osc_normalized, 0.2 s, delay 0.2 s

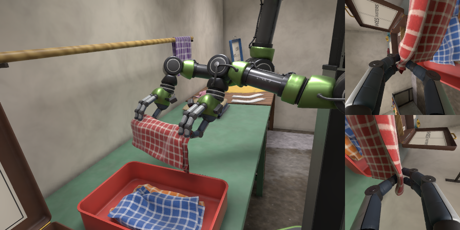R 624 -159 266, 76 51 -40, 34 22 91, 0, tips 0 -11 147, 12 6 148, -12 7 147. L 497 30 266, 76 50 -41, -34 -22 -91, 0, tips 0 9 145, 12 -5 147, -12 -4 147. Base. Camera 601 578 521, -12 -94 -33, -98 16 -10

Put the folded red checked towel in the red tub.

[-0.001, 0.002, 0.001, 0.000, 0.000, 0.000, 1.00, 0.000, 0.000, 0.000, 0.000, 0.000, 0.000, 0.000, 0.000, 0.000, -0.002, 0.001, 0.001, 0.000, 0.000, 0.000, 1.00, 0.000, 0.000, 0.000, 0.000, 0.000, 0.000, 0.000, 0.000, 0.000, 0.139, -0.143, 0.155]
